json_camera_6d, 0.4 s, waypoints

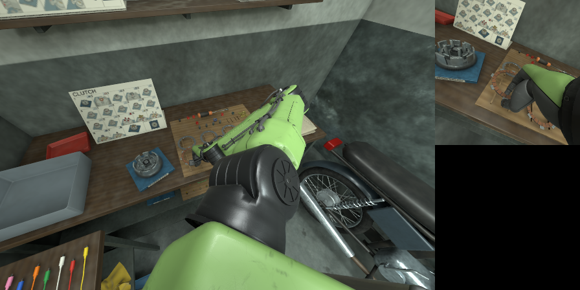R -107 85 706, -24 67 71, -36 -74 57, 4, tips 15 34 124, 16 60 125, 7 45 63, -10 43 56. Base. Head -66 52. Camera 695, 0 -61 -79
{"arm": {"position": [-0.107, 0.085, 0.706], "rotation": [-0.901, 0.119, -0.418, -0.363, -0.735, 0.573], "gripper": 0.004, "thumb": [0.015, 0.034, 0.124], "index": [0.016, 0.060, 0.125], "middle": [0.007, 0.045, 0.063], "ring": [-0.010, 0.043, 0.056]}, "base": [0.000, 0.000, 0.000], "head": [-1.153, 0.909]}

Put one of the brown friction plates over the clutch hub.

{"arm": {"position": [-0.110, 0.085, 0.707], "rotation": [-0.901, 0.120, -0.417, -0.363, -0.734, 0.574], "gripper": 0.000, "thumb": [0.017, 0.047, 0.120], "index": [0.018, 0.048, 0.121], "middle": [0.007, 0.045, 0.063], "ring": [-0.010, 0.042, 0.056]}, "base": [-0.008, 0.000, 0.002], "head": [-1.152, 0.909]}
